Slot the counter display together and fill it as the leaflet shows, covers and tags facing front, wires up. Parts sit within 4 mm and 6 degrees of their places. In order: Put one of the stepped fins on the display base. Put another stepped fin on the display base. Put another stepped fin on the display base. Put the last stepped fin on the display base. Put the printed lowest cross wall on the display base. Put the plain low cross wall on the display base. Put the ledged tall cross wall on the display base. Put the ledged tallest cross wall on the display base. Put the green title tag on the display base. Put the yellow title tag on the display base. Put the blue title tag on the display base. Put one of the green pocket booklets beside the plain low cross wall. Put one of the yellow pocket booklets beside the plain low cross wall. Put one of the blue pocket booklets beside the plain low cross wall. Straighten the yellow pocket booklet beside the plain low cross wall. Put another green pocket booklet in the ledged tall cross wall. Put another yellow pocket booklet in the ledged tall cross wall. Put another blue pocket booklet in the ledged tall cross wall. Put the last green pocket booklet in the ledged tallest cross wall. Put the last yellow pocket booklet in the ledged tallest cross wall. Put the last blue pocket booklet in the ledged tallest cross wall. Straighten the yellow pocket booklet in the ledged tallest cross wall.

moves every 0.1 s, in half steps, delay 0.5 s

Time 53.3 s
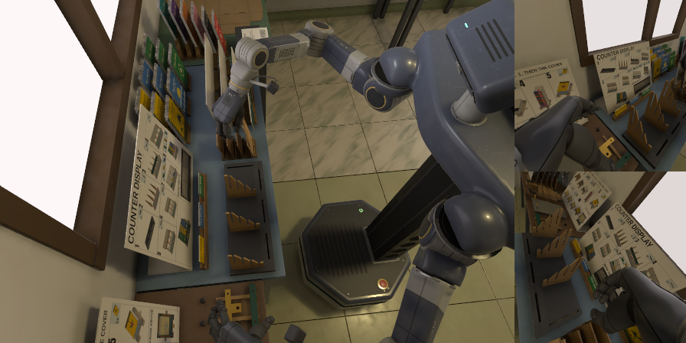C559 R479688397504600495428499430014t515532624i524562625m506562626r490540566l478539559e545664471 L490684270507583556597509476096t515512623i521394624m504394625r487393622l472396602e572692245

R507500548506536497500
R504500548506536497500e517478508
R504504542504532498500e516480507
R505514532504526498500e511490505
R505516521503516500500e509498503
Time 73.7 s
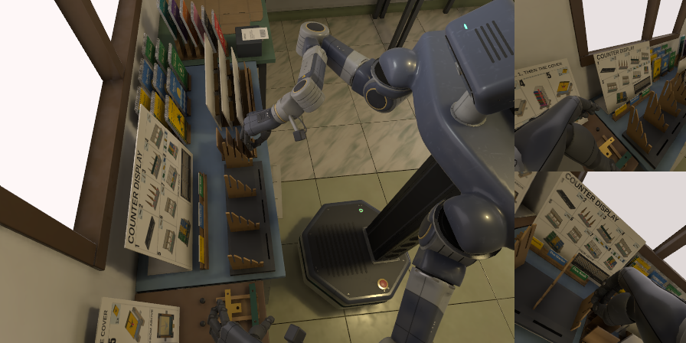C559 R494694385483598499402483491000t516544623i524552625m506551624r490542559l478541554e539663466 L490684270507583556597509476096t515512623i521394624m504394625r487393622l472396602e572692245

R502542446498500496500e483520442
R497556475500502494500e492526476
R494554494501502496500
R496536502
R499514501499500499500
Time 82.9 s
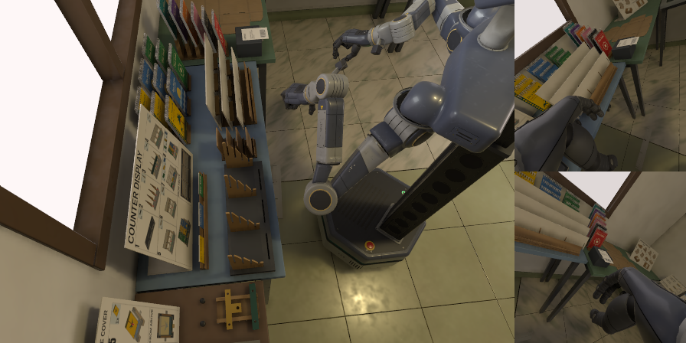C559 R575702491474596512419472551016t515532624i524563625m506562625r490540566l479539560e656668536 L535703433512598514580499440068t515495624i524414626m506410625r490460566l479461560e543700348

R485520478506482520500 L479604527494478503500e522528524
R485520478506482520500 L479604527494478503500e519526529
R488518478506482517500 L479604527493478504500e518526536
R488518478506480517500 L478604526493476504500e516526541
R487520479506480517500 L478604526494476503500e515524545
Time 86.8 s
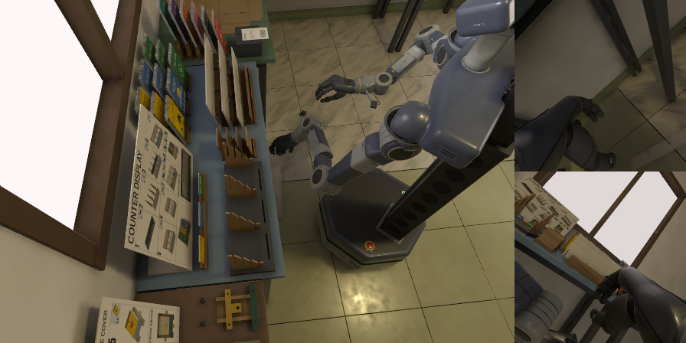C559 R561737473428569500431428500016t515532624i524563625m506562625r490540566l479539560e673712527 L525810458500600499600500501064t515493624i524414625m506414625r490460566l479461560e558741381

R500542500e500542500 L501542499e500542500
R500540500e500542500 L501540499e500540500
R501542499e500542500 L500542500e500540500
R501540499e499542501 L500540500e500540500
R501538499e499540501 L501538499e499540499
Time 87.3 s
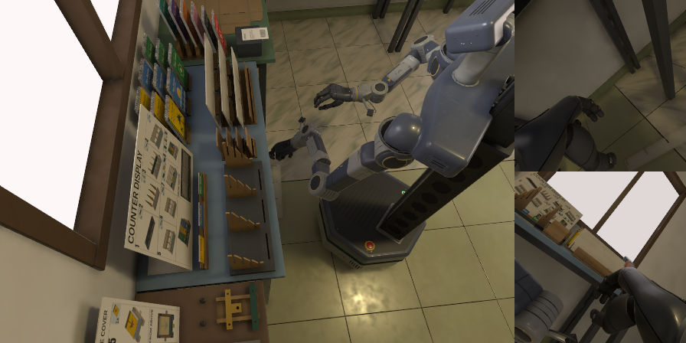C559 R561749473428569500431428500016t515532624i524563625m506562625r490540566l479539560e673723527 L525821458500600500600500500064t515493624i524414625m506414625r490460566l479461560e558752381

R500540497e500542500 L501540499e499540499
R500540497e499542499 L500540500e500540500
R501538499e499538501 L500538500e500540500
R501536499e499538501 L501538499e499540499
R501540499e500540500 L501540499e499540499
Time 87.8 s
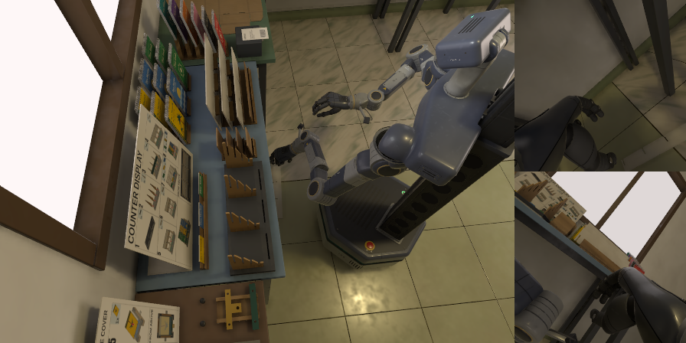C559 R561761473428569500431428500016t515532624i524563625m506562625r490540566l479539560e673735527 L525833458500600500600500500064t515493624i524414625m506414625r490460566l479461560e558764381

R500540500e500540500 L500540500e500540500
R500542500e500540500 L500540500e500540500
R501538499e499540501 L500538500e499540499
R501542499e500542500 L500542500e500542500
R501542499e500542500 L501542499e501542499
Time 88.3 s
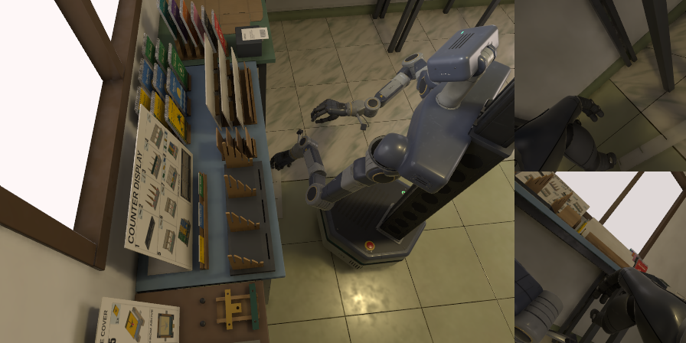C559 R561771473428569500431428500016t515532624i524563625m506562625r490540566l479539560e673746527 L525844458500600500600500500064t515493624i524414625m506414625r490460566l479461560e558775381

R501540499e500540500 L501540499e500540497
R501536499e499538501 L500536500e499540499
R500540500e500542500 L500540500e500542500
R500542500e500542500 L500542500e500542500
R500542500e500542500 L501540499e499540499
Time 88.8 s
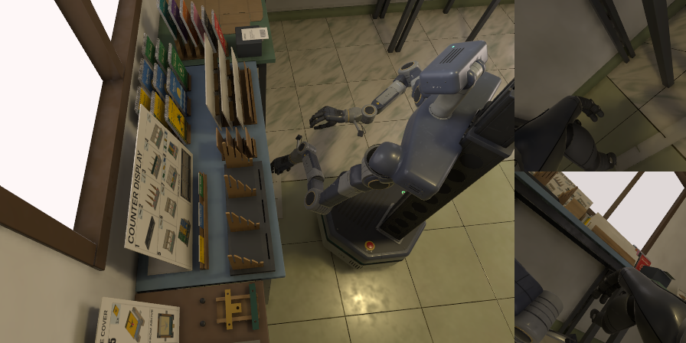C559 R561783473428569500431428500016t515532624i524563625m506562625r490540566l479539560e673757527 L525856458500600500600500501064t515493624i524414625m506414625r490460566l479461560e558787381

R501540499e500542500 L500540500e499540499
R501540499e500542500 L500540500e500542500
R501538499e499538501 L500538500e500542497
R501532499e496534504 L501532499e498540496
R501524499e494528506 L501524499e497534497
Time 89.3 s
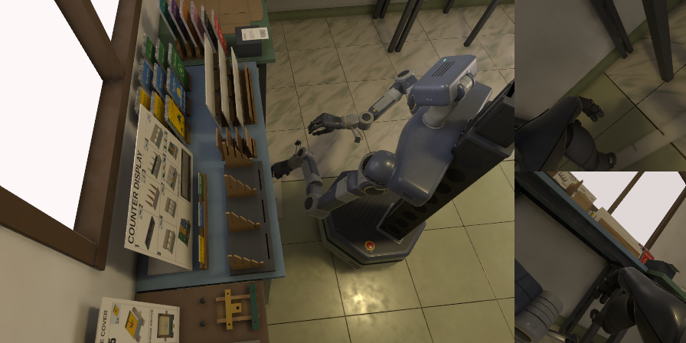C559 R561794473428569500431428500016t515532624i524563625m506562625r490540566l479539560e673769527 L525867458500600500600500500064t515493624i524414625m506414625r490460566l479461560e558798381

R500516500e497520503 L500516500e499522499
R499510499e500512500 L499510499e500512500
Re497504500
hold
hold
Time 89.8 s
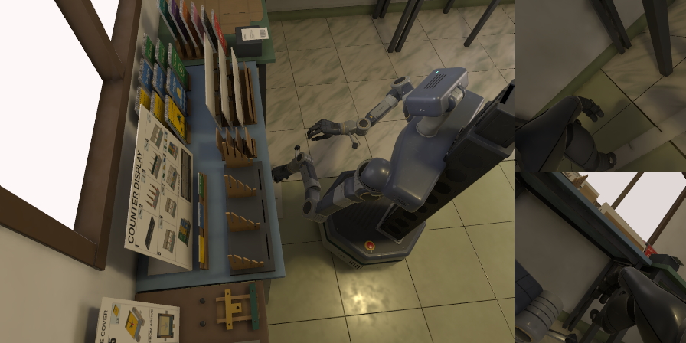C559 R561805473428569500431428500016t515532624i524563625m506562625r490540566l479539560e673780527 L525878458500600500600500500064t515493624i524414625m506414625r490460566l479461560e558809381

hold
R501504499 L500504500
R501516499e501518499 L500516500e500516500
R500532500e500534500 L501530499e499534499
R500544500e501544499 L501544499e499544499
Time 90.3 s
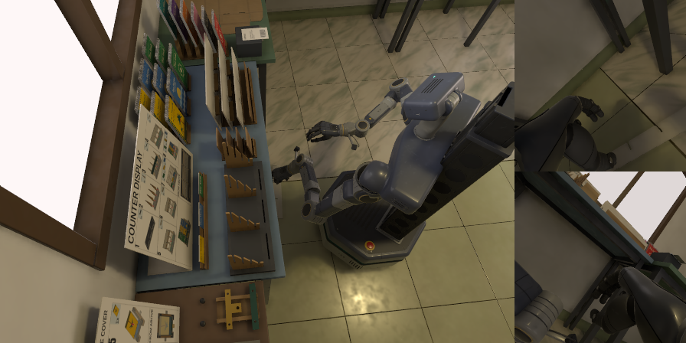C559 R561807473428569500431428500016t515532624i524563625m506562625r490540566l479539560e672782528 L525880458500600500600500501064t515493624i524414625m506414625r490460566l479461560e557813381

R500550500e504550496 L500552500e501544501
R501550499e504548496 L500550500e501542501
R501542499e501542499 L500542500e500540500
R501540499e500540500 L500540500e500540500
R500540500e500540500 L500540500e500542500
R500540500e500540500 L501538501e500542500
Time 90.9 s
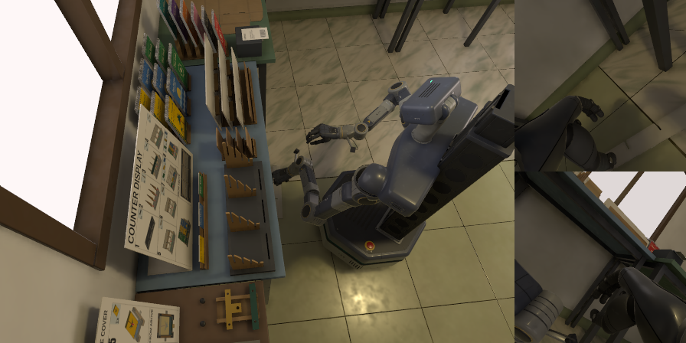C559 R561814473428569500431428500016t515532624i524563625m506562625r490540566l479539560e672789528 L525887458500600500600500501064t515493624i524414625m506414625r490460566l479461560e557819381

R500538500e500540500 L500538500e499540499
R501534499e499536501 L500536500e499540499
R501526499e494530506 L500526500e498538496
Re496514504 Le498522496
R500502500
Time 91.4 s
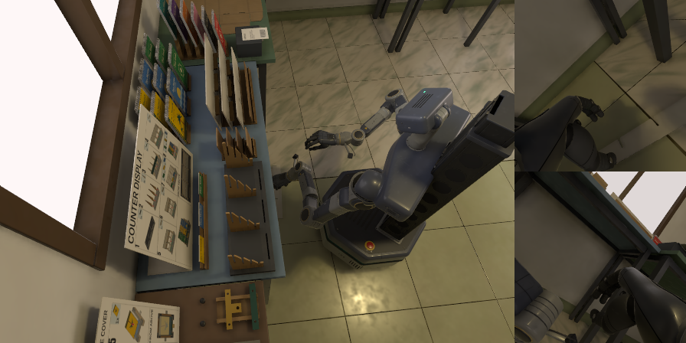C559 R561827473428569500431428500016t515532624i524563625m506562625r490540566l479539560e673801527 L525900458500600499600500501064t515493624i524414625m506414625r490460566l479461560e558830381

hold
hold
hold
L500524497501500501500
L500546497
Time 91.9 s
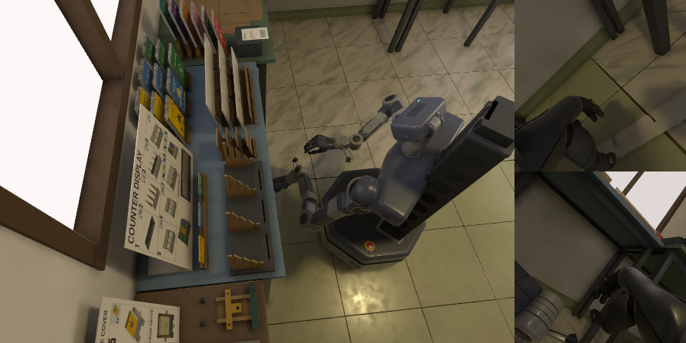C559 R561835473428569500431428500016t515532624i524563625m506562625r490540566l479539560e672810528 L525907458500600500600500500064t515493624i524414625m506414625r490460566l479461560e557840381

L501556499503502500500
L499556499
L497556497503500500500e502500516
L500554497e500500520
L501546499e503500520
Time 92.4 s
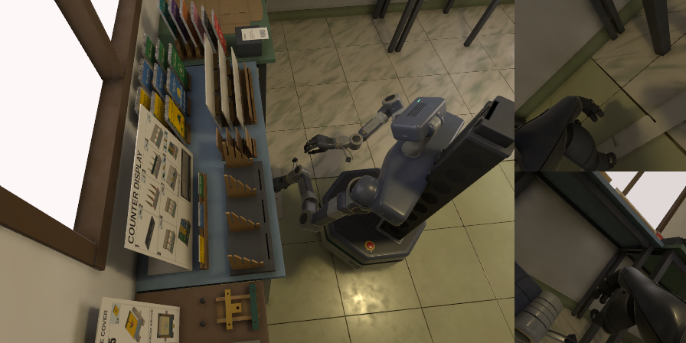C559 R561835473428569500431428500016t515532624i524563625m506562625r490540566l479539560e672809528 L525909458499600500600501501064t515493624i524414625m506414625r490460566l479461560e558840381

L500536500501500501500e505500515
L499522499e503500511
L500514500e502500507
L500510500e500498506
L500508500
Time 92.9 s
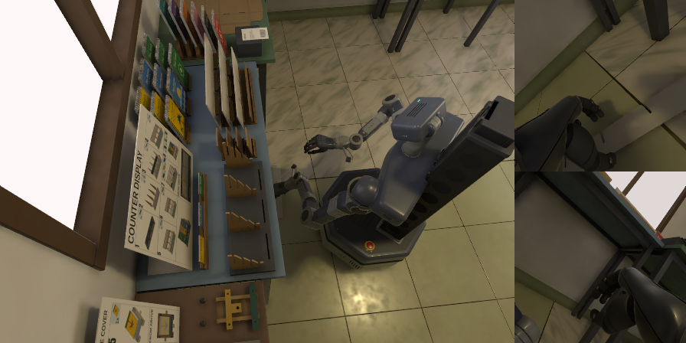C559 R561835473428569500431428500016t515532624i524563625m506562625r490540566l479539560e672809528 L525925457500600501600500500064t515493624i524414625m506414625r490460566l479461560e560841385

hold
Lm501499500
hold
hold
L501504499t500495500i500505500m500505501
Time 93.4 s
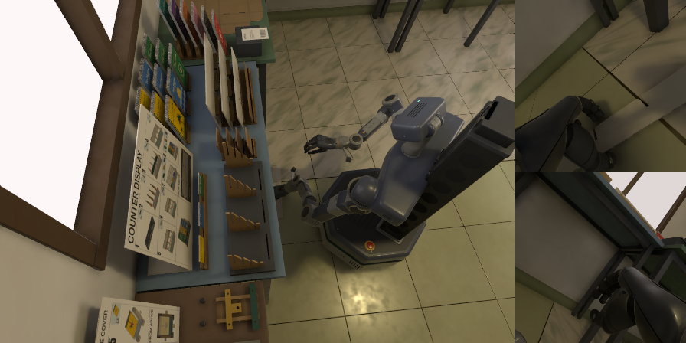C559 R561835473428569500431428500016t515532624i524563625m506562625r490540566l479539560e672810528 L525931457499600502600501500064t515493624i524414625m506414625r490460566l479461560e560841388

hold
Li500505500
Lt500495500i500505500m500505500
L504506498501500499500i500505500m500505500
Lt500495500i500505500m500505500
Li500505500m500505500
Lt500495500i500505500
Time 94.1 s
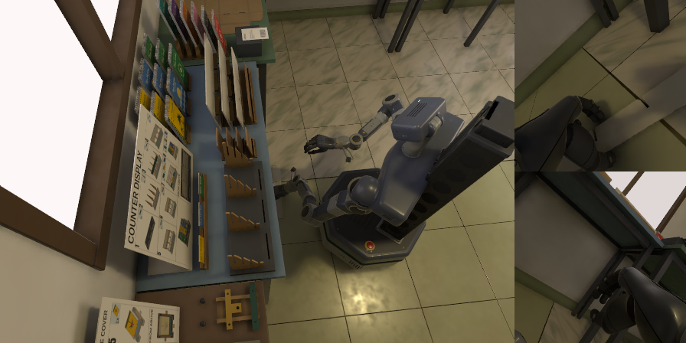C559 R561835473428569500431428500016t515532624i524563625m506562625r490540566l479539560e672810528 L524931457499600502600501500058t515490624i524418625m506415625r490460566l479461560e560841388

Li500505500m500505500
Lt500495500i500501500m500505500
Lm500505500
Lt500499500m500505500
Lm500505500
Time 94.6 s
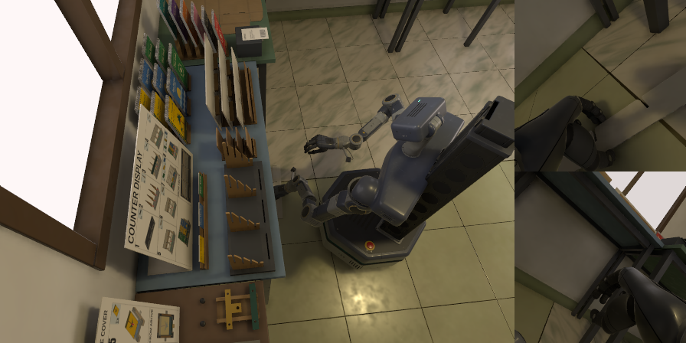C559 R561835473428569500431428500016t515532624i524563625m506562625r490540566l479539560e672810528 L524931457499600503600501500051t515488624i524425626m506419625r490460566l479461560e560841388

Lm500505500
Lm500505500
Lm500505500
Lt501496500i500502500m500501500
Lt501490499i499505499m500502499r500500498l500500498
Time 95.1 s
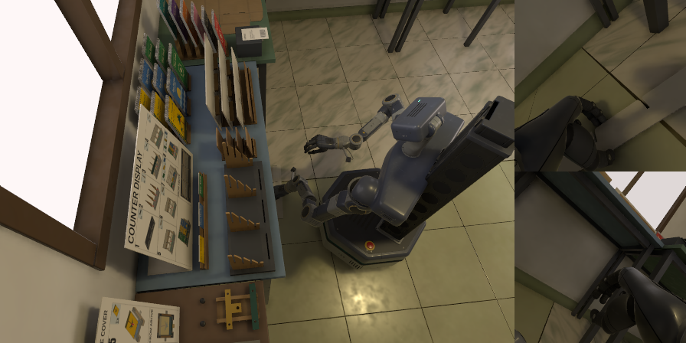C559 R561835473428569500431428500016t515532624i524563625m506562625r490540566l479539560e672810528 L525931457499600503600501500047t515487624i524427626m506424625r490460566l479461560e560841388

Lr500500497
Lm500503499r500500497l500500497
Lr500500497
hold
Lm500503500r500499498l501499498
L500502497500500497500
L499496499500500489500
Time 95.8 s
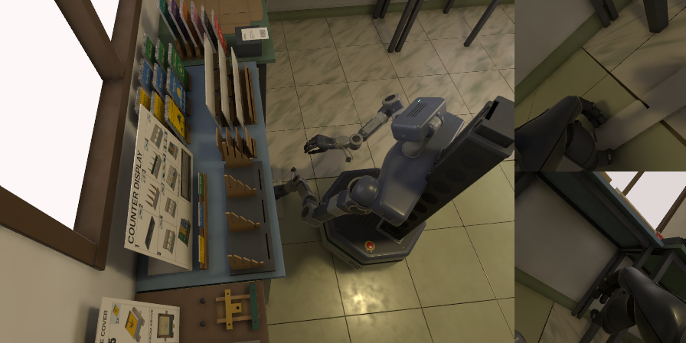C559 R561835473428569500431428500016t515532624i524563625m506562625r490540566l479539560e672810528 L525931457500600503600500500043t515486624i523429625m506428625r490460564l478461558e560841388

L496492499500500480500
L496490499501500476500t500494500i500504500m500504500
L494486500501500473500i500504500
L493486499501500470500t500494500m500504499r500500499
L492484500499500469500t500493499i500503499l500500499
L490484499499500469500t500492498i500502499m500505498r499499498l500500498
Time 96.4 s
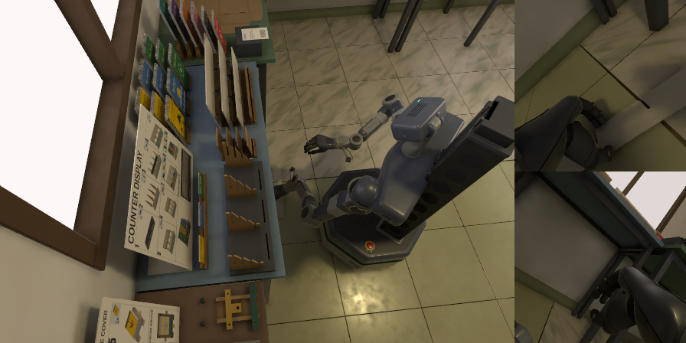C559 R561835473428569500431428500016t515532624i524563625m506562625r490540566l479539560e672810528 L525931457506600503600494500037t515481624i523430625m506429625r490459561l479460555e560841387

L493486502501500476500t500491498i500502499m500506498
L497494500501500487500t501490498i500502500m500507498r500499498l500499498
Lt501490498m499508497r500499498
L501498499r500499498l500499498
hold
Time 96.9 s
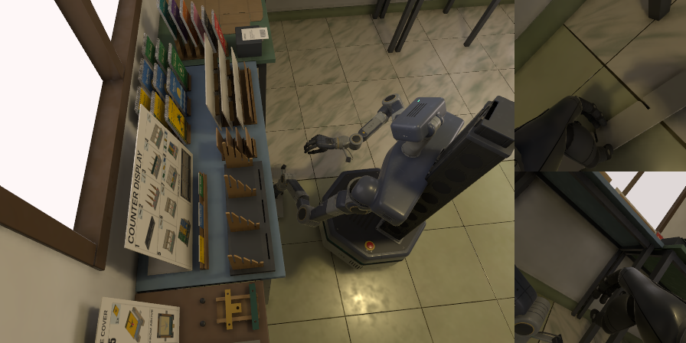C559 R561835473428569500431428500016t515532624i524563625m506562625r490540566l479539560e672810528 L524927457532595503595468500032t515479624i523435624m506429626r490459560l479460554e556838386

hold
Lr500500499
L500500500
L497500500
hold
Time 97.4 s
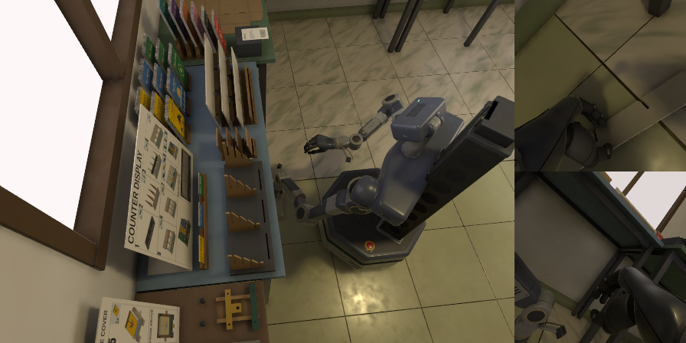C559 R561835473428569500431428500016t515532624i524563625m506562625r490540566l479539560e672810528 L523926457540592503592460500031t515478624i523437624m506428626r490457557l478458551e554837387

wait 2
L506496500498498496500
L511492500497494492500
L513488498496492490500
L513488498496492490500
L513488498496494490500
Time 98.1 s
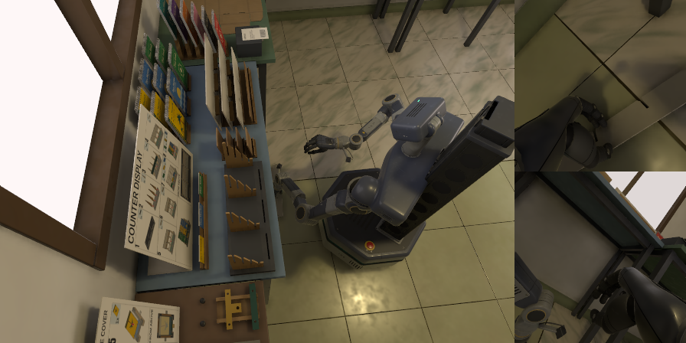C559 R561835473428569500431428500016t515532624i524563625m506562625r490540566l479539560e672810528 L523926457540592503592460500031t515478624i523437624m506428626r490457556l478458551e554837388

L514488500496494490500
L511488500496492490500
L511488500497492489500
L513490498497494489500
L514490500496492490500
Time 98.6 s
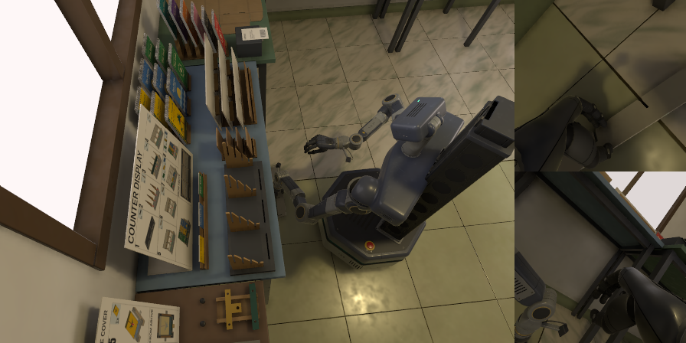C559 R561835473428569500431428500016t515532624i524563625m506562625r490540566l479539560e672810528 L526924457546589503589454506030t516478624i523437624m506428626r490457556l478458551e553836389

L514490500496492490500
L513490498497492489500e492492506
L511488500497492489500
L511488500497492489500
L514490500497492489500
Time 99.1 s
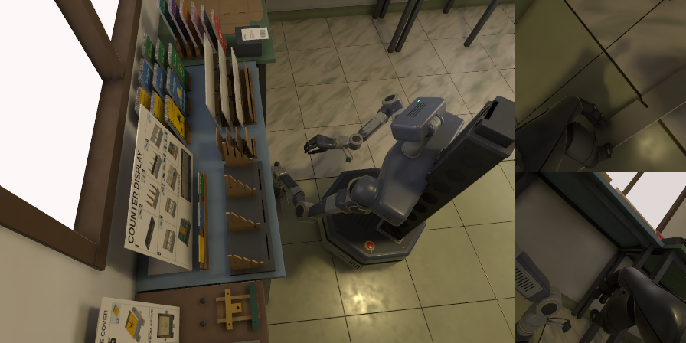C559 R561835473428569500431428500016t515532624i524563625m506562625r490540566l479539560e672810528 L529922457554584503583446513030t516478624i523437624m506428626r490457556l478458551e553836390

L514490500497490489500
L513488501497490489500
L511490500497492489500
L506494500498496493500
hold
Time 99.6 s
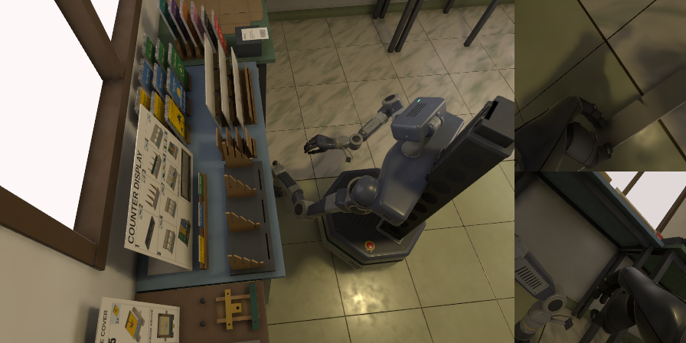C559 R561835473428569500431428500016t515532624i524563625m506562625r490540566l479539560e672810528 L534919457562578505576438522030t516478624i523437624m506428626r490457556l478458551e551834392

hold
R499522507496494496500i500501500m500501500 L504496501500498497500
R496548516491486492500t500504499i500499500m500499500r500500499l500500499 L507492501498496493500
R495572526487478488500t500500501m500500501r499500500l500501500 L508492500498494493500
R494586530484474485500t500503500i500499500m500499500r500500499 L510492501500494492500
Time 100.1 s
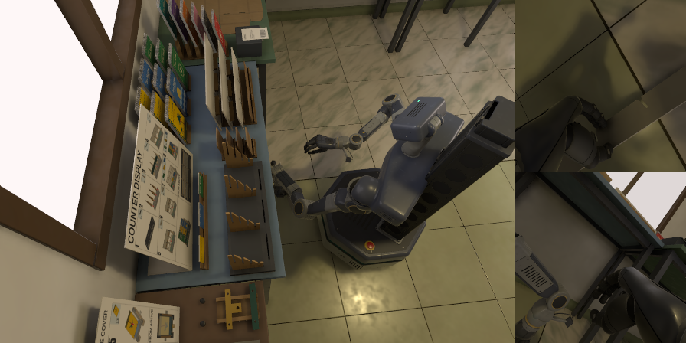C559 R561835473428569500431428500016t515532624i524563625m506562625r490540566l479539560e672810528 L537916457569572507567432529030t516478624i523437624m506428626r490457556l478458551e551834393

R494594533484474482500t500498500r500500501l501500500 L510492501498494490500
R492596534483474481500t500499500 L508492500497494492500
R494596533481472482500l500499500 L508492500500492492500
R494596527483472483500 L510492501500492492500
R492590514486476486500 L510492501498494490500
